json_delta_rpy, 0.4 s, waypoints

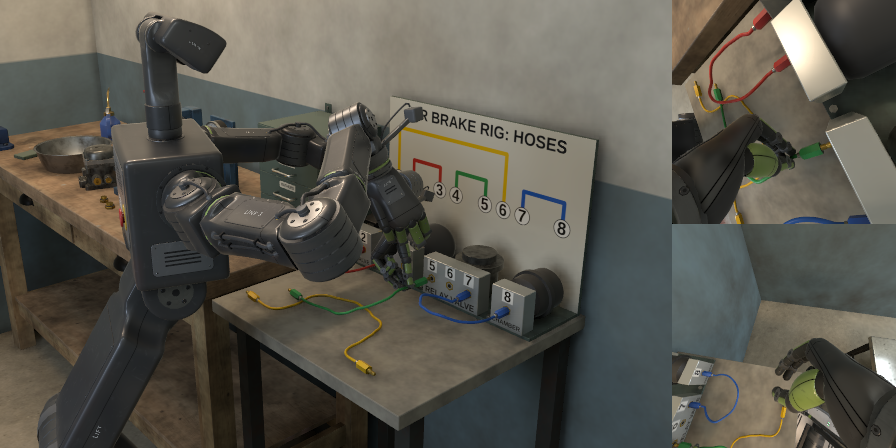R 396 -277 315, 38 44 -81, 18 -90 -40, 16, tips 15 31 124, 24 62 126, 6 62 125, -10 40 66, -21 39 60. L 525 30 62, 18 -54 -82, 51 -66 55, 0, tips 15 -38 126, 25 -53 127, 6 -51 126, -11 -43 56, -22 -42 51. Base. Camera -144 -1429 816, 31 88 -36, 94 -33 -1

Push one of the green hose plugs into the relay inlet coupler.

{"right": {"thumb": {"thumb_x": -0.1, "thumb_y": -0.3, "thumb_z": -0.1}, "index": {"index_x": 0.1, "index_y": 0.6, "index_z": 0.1}, "middle": {"middle_x": -0.1, "middle_y": 0.4, "middle_z": -0.1}, "ring": {"ring_x": -0.1, "ring_y": -0.1, "ring_z": -0.1}, "little": {"little_x": -0.4, "little_y": 0.0, "little_z": 0.2}}, "left": {"position": {"x": 8.8, "y": 3.1, "z": -0.2}, "thumb": {"thumb_x": 7.7, "thumb_y": -53.7, "thumb_z": -34.6}, "index": {"index_x": -9.1, "index_y": 27.8, "index_z": -14.4}, "middle": {"middle_x": -2.1, "middle_y": 22.5, "middle_z": -16.3}, "ring": {"ring_x": -0.2, "ring_y": -0.2, "ring_z": -0.2}, "little": {"little_x": 0.5, "little_y": 0.1, "little_z": 0.2}}}
